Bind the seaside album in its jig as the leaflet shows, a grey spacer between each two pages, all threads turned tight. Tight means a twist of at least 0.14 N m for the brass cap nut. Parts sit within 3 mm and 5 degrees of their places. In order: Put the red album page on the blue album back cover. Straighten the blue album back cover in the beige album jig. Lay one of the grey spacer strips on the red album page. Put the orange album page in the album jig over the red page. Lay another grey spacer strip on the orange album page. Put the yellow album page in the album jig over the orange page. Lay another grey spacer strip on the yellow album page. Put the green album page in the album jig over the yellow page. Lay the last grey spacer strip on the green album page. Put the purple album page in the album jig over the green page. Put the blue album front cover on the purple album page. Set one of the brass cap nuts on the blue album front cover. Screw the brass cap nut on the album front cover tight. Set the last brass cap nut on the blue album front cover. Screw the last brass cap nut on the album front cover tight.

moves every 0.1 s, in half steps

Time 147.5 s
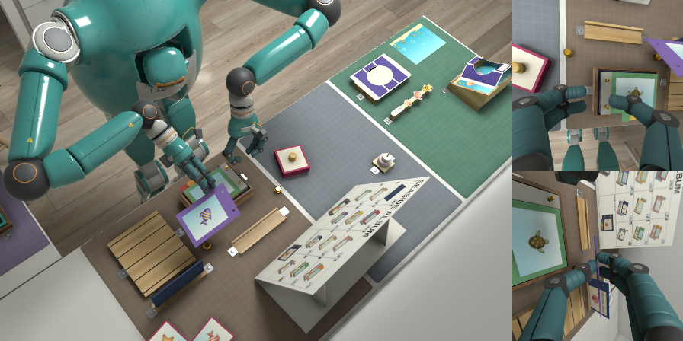C559 R481762393567555449537417458000t500494645i512506647m488506646e388723370 L505769417511591461424482438028t500523630i512478631m488478631e550703492

R507532551470498474500 L517482505478500495500
R502532557472500475500e542588533 L509490504488500497500
R498532560472500475500e545584538
R498530562470500474500e533588546
R495532563470498474500e512600559
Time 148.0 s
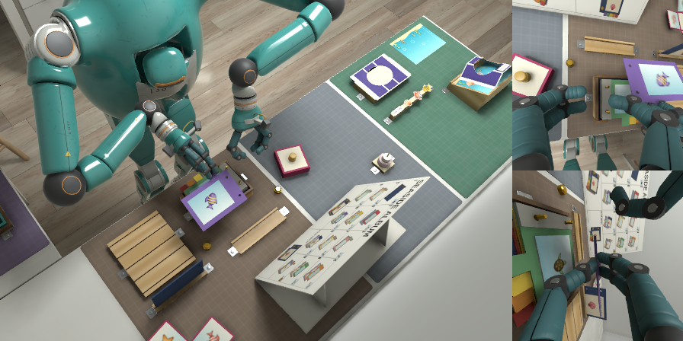C559 R481770408576523439516403482000t500494645i512506647m488506646e399747379 L508766417513587452423478440028t500523630i512478631m488478631e553703497

R496530561472498475500e492598566
R497530558474500478500e483592567
R502522546478500480500e481570559
R502520536480498485500e481550546
R501510518489498491500e487526525
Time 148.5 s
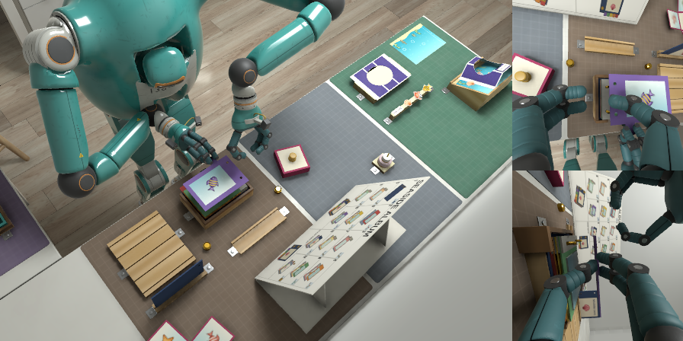C559 R481776422578495437497400505000t500494645i512506647m488506646e395768395 L508766417513587452423478440028t500523630i512478631m488478631e552703497

hold
hold
hold
R498512499
R496522498499500497500e484512513
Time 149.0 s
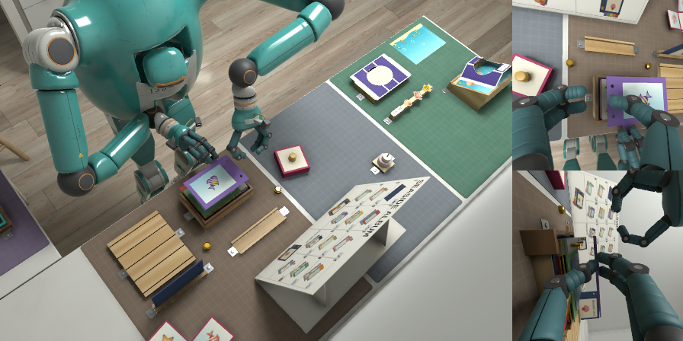C559 R480778422578492438495400506000t500494645i512506647m488506646e394769396 L508766417513587452423478440028t500523630i512478631m488478631e553703497

R496528498e477518518
R496526498499500497500e480516517
R498516499
hold
hold
R499506502500502500500
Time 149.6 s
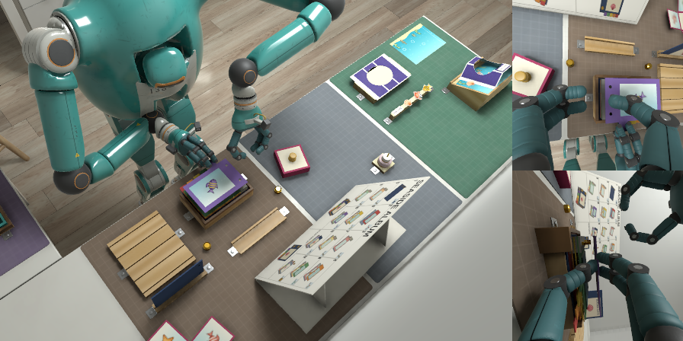C559 R480782422578491438493400507000t500494645i512506647m488506646e390772399 L508766417513587452423478440028t500523630i512478631m488478631e553703497

R499512502501502498500
R502514501
R502514501
R500508500
hold
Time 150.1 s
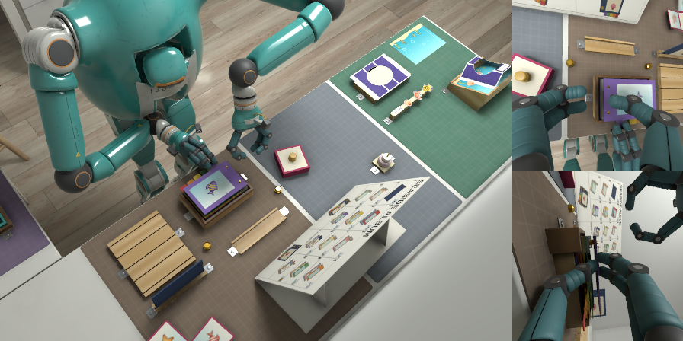C559 R480785422577490437493400506000t500494645i512506647m488506646e390774401 L508766417513587452423478440028t500523630i512478631m488478631e553703497

Rt500524485i500478488m500480489
hold
R500500500501500503500
R500502500507500509500
R500504500513500516500
R500504500517500520500
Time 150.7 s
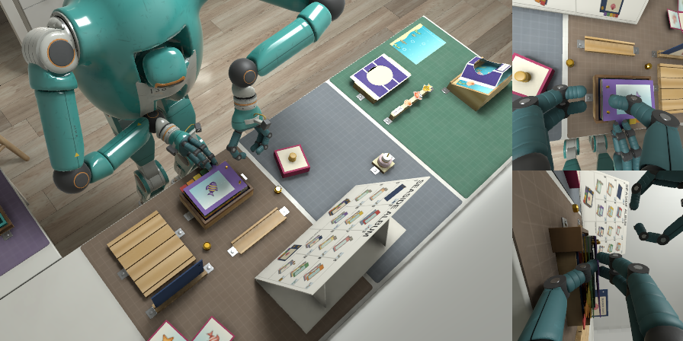C559 R480786422577496437497400503000t500494645i512506647m488506646e389773400 L507766417513587452423478440028t500523630i512478631m488478631e553703497

R500504500518502523500e500494494
R500506500517500520500
R500506500515500517500
hold
hold
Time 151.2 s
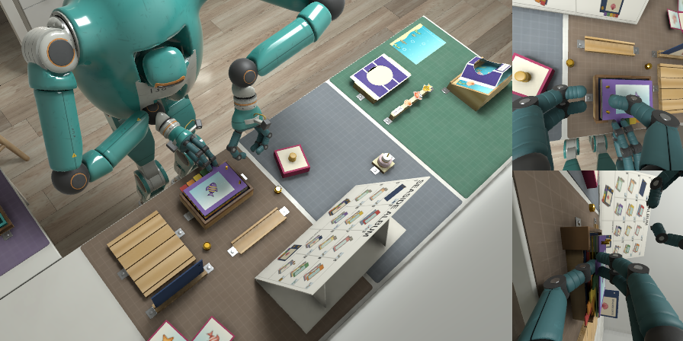C559 R480787422576519438514402488000t500493645i512506647m488506646e389772399 L508766417513587452423478440028t500523630i512478631m488478631e552703497

R500504500501500503500
hold
hold
Rt500519490i500483492m500485493 L531494494502498496500
Rt500507497i500494498m500495498 L563488485502498494500
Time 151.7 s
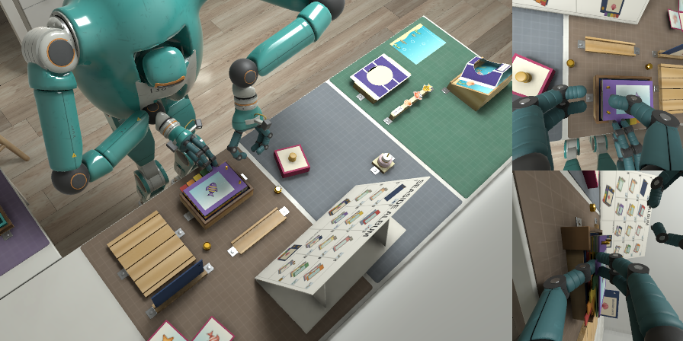C559 R480787422576519438515402488000t500493645i512506647m488506646e389772399 L510766417514587452423479440028t500523630i512478631m488478631e553702498

Rt500499500i500501500m500501500 L584482481501498492500
Rt500498500i500502500m500502500 L587482480501498492500
Rt500497499i500503499m500503499 L579484483503498493500
R497502501t500497499i500503499m500503499 L563486485503498493500
R488500508500494500500t500495499i500506499m500506500 L534492491
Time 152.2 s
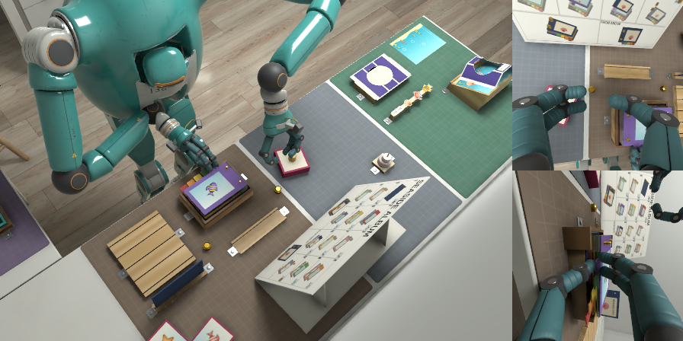C559 R480788422576520438516402488004t500489645i512510647m488510646e389772399 L531762412521587455423486438028t500523630i512478631m488478631e554699503

R476500516500488500500t500496500i500506500m500506501 L510498498e500492500
R472500521501486498500i500503500m500503501
R472498521499488497500t500499501e479490487
R480486511496492494500i500499500m500499500
R488470497493496491500m500499500
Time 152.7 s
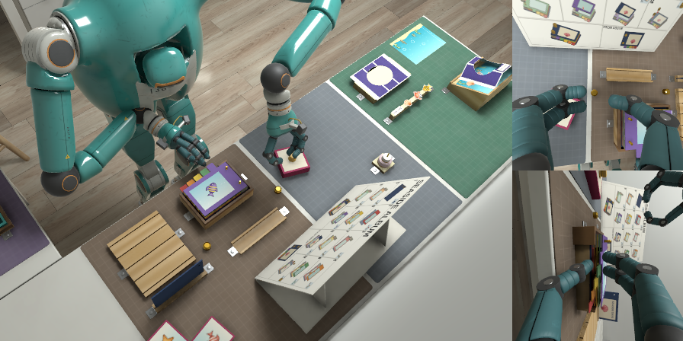C559 R474787427582517446515402491013t500485645i512515646m488515646e383770396 L532761412521587455423486438028t500523630i512478631m488478631e554698503

R484452480493500486500
R480438461493502486500e475466466
R487442434500504496500e477444451 L500500500
R500454409507508505500e477430442
R507462396511510509500e478422443
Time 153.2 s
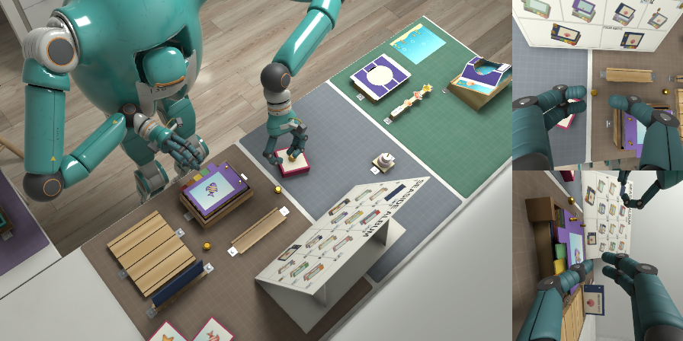C559 R470773413582512443509401492012t500485646i512514646m488514646e378758386 L532761412521587455423486438028t500523630i512478631m488478631e554698503

R507464396516510509500e476418449
R501466400520512504500e470420459
R494472411525514498500e464428472
R489484433529514488500e464452487
R486496455531514483500e466474499
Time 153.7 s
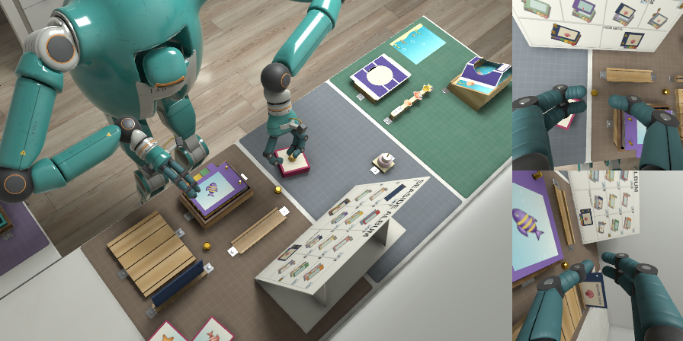C559 R470765388575524439507405471012t500485646i512514646m488514646e369739377 L532761412521587455423486438028t500523630i512478631m488478631e554698503

R486502466530514480500e468488504
R485498470529514478500e470490505
R485502470529514478500
R486502470529512478500
R487500469528512479500
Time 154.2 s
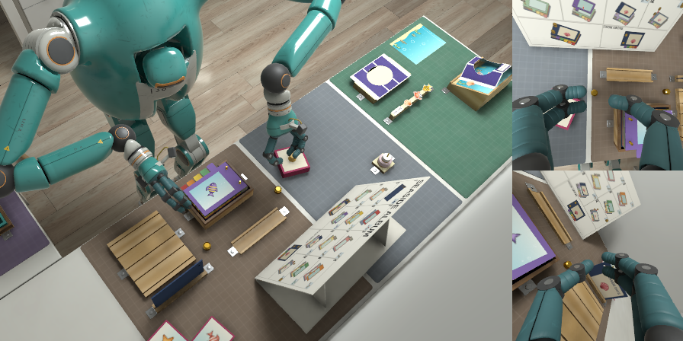C559 R466766380573528437485417446012t500485646i512514646m488514646e360736378 L532761412521587455423486438028t500523630i512478631m488478631e554698503

R486502466528512479500
R487506464527514477500
R488510462524514473500e475494509
R489514460521512470500
R489520459518510468500
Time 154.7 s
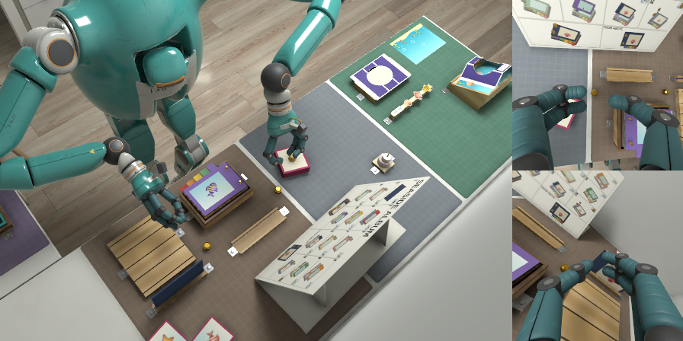C559 R463768370572526436461439431012t500485646i512514646m488514646e353734380 L532761412521587455423486438028t500523630i512478631m488478631e554698503

R487526460516510468500e468538530
R489526460515510465500e467560542
R489528460513512464500e471572553
R489526459512512466500e477576560
R489528459512512466500e484582569
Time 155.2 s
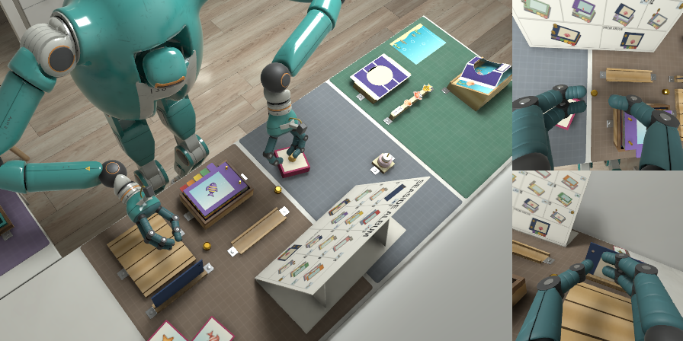C559 R460774359572514432440462429012t500485646i512514646m488514646e345749392 L532761412521587455423486438028t500523630i512478631m488478631e554698503

R491530459513510464500e493592579
R495524461513510464500e507606603
R491526464513510469500e525612621
R490520467511510474500e536594615
R491520475509508480500e542568591
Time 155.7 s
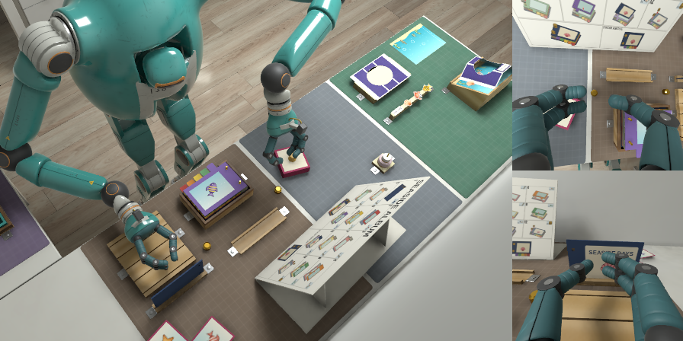C559 R457781347567502425426494433012t500485646i512514646m488514646e349775419 L532761412521587455423486438028t500523630i512478631m488478631e554698503

R495510485504506486500
hold
R500500500500500500500
hold
hold
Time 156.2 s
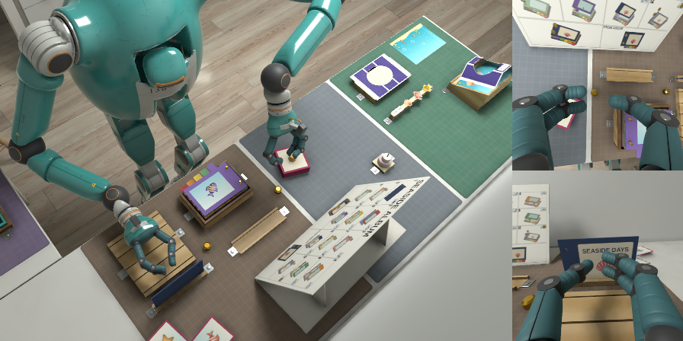C559 R456783346565500424424499435012t500485646i512514646m488514646e352780425 L532761412521587455423486438028t500523630i512478631m488478631e554698503

hold
hold
Rt500495502i500505502m500505502
Rt500473505i500527505m500527505
Rt500443499i500554501m500553501
Rt500429485i500572487m500570488
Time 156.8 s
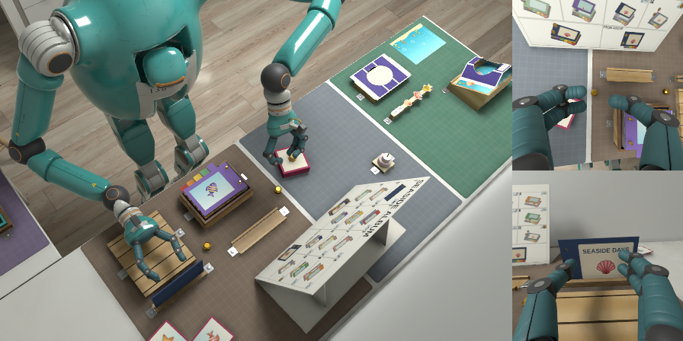C559 R456783346565500424424499435087t500447650i512550652m488550651e352780425 L532761412521587455423486438028t500523630i512478631m488478631e554698503

Rt500444479i500563477m500559481
Rt500465480i500539479m500538481
Rt500483487i500518487m500520486
hold
hold
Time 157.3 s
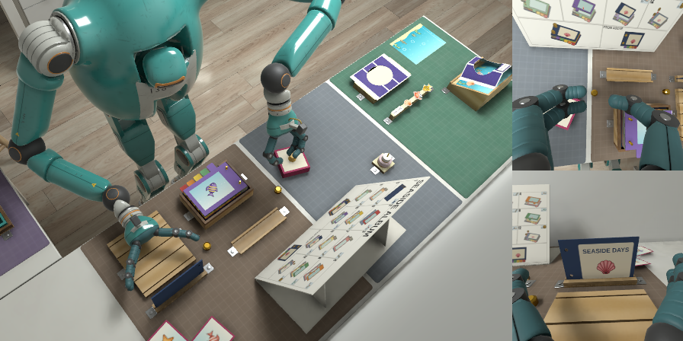C559 R456782346565500424424499435126t500399627i512602629m488601629e352780425 L532761412521587455423486438028t500523630i512478631m488478631e554698503

Lt500501500
Lt500506506i500494506m500494506
Lt500520515i500478515m500478515
Lt500539516i500460516m500460516
Lt500541510i500456509m500456509
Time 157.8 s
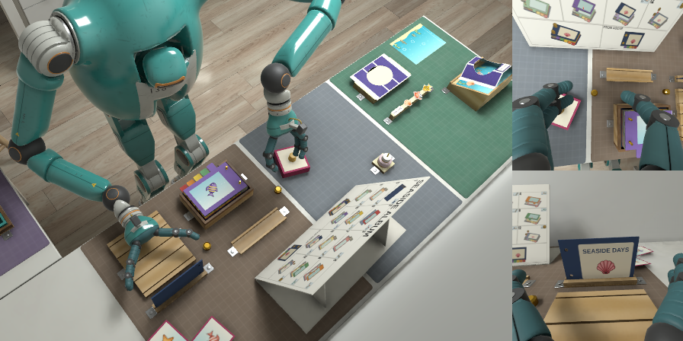C559 R456783346565500424424499435126t500398626i512602629m488601629e352780425 L532761412521587455423486438085t500551646i512448648m488448648e554698503

Lm500470501
Lt500517498m500486498
Li500496499
hold
R502498496t500504504i500495503m500495503 Lt500496500i500504500m500504500
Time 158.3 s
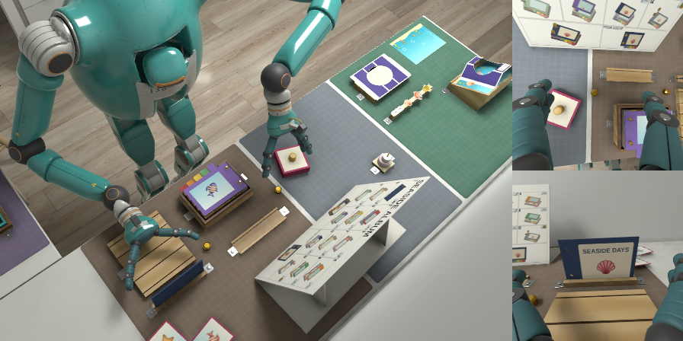C559 R456783346565500424424499435126t500398626i512602629m488601629e352780425 L532761412521587455423486438126t500575646i512426647m488427647e554698503

R513496479t500505505i500494504m500494504e520506493 Lt500488500i500512500m500512500
R525494461501498498500t500505504i500494503m500494503e540512489 Lt500488500
R531494459t500506505i500494503m500494503e543512486 Lt500490499i500510499m500510499
R527496466t500504503i500498501m500498501e539508486 Lt500493499i500510499m500510499
R523498471t500511507i500493504m500493504e535506489 Lt500494500i500511500m500511500
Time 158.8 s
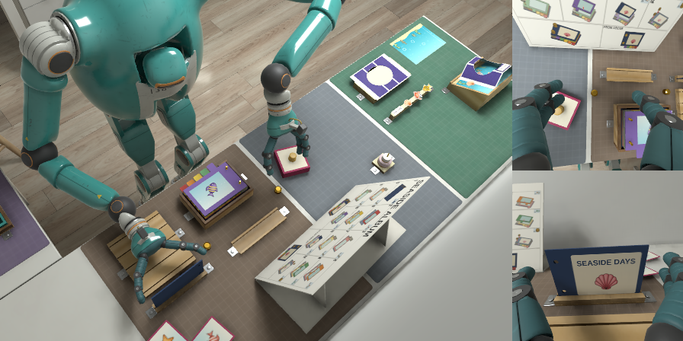C559 R463781337566499425425500434126t500406633i512593634m488593634e361782422 L532761412521587455423486438097t500559645i512444646m488444646e554698503

R521498476t500502502i500497502m500497502e533506494 Lt500495500i500512500m500512500
R513500486t500506504i500493504m500493504e519504497 Lt500494500i500512500m500513500
Rt500497498i500502499m500502499e505500498 Lt500492500i500512500m500512500
Lt500492500i500512500m500512500
Lt500491500i500512500m500512500
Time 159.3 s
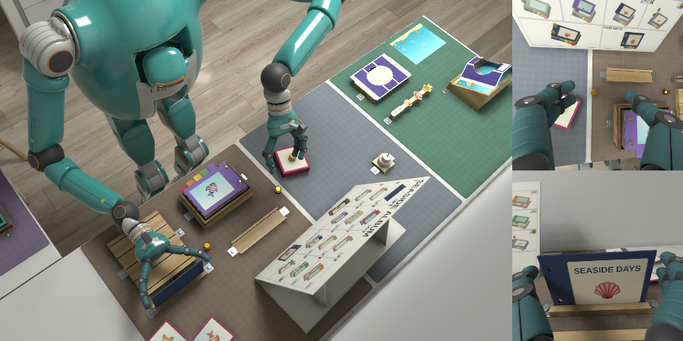C559 R465781334566499425425500434126t500408634i512591636m488591636e365783421 L532761412521587455423486438070t500549646i512462647m488462647e554698503

Lt500491500i500512500m500512500
Lt500491500i500512500m500511500
Lt500490500i500505500m500505500
Lt500488500i500505500m500504500
Lt500488500
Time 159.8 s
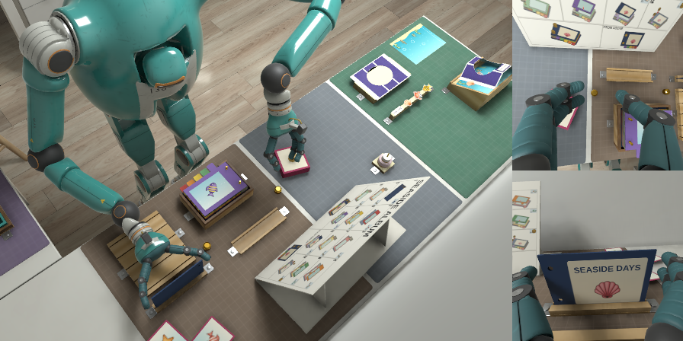C559 R465781334566499425425500434126t500408634i512591635m488591635e365783421 L532761412521587455423486438042t500533646i512474647m488474647e554698503

Lt500499500m500503500
Lt500499500m500501500
R500502500t500503503i500495504m500495504 Lt500498500i500501500m500501500
R499502502e501504507 Lt500492498i500504499m500503499
R497504503502498501500t500504503i500494504m500494504e501504509 Lt500498500i500499500m500499500
Rt500505504i500494504m500494504e500502504 Lt500498500i500499500m500499500
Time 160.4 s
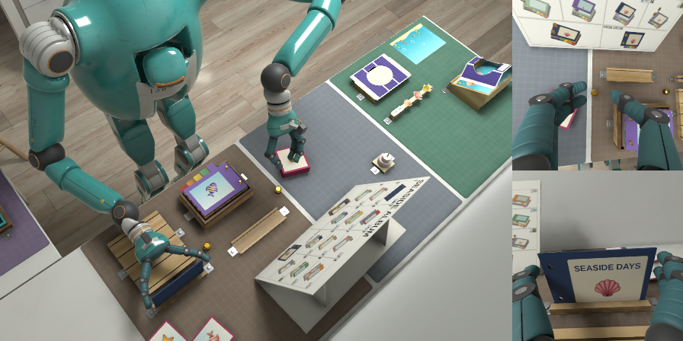C559 R465782335566500425425500434126t500410636i512587639m488587639e365783422 L532761412521587455423486438033t500526645i512477646m488477646e554698503

R500498500500500500500t500505504i500494504m500494504
Rt500505503i500495503m500495503
Rt500507504i500495503m500495503
R500500500t500501501i500495503m500495503
Rt500504502i500497501m500497501
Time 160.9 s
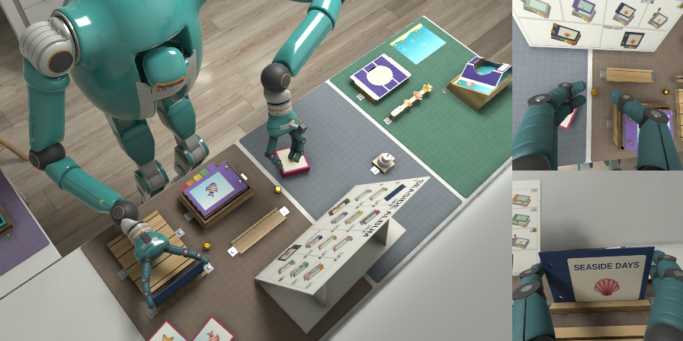C559 R465782335566500425425500434126t500416640i512581643m488581643e365784423 L532761412521587455423486438034t500526645i512475646m488475646e554698503

Rt500510505i500493503m500492503
Rt500518507i500489504m500489504
R500496500i500488505m500488505
R500482500t500518507i500487505m500487505
R500466500i500486505m500486505e492490483
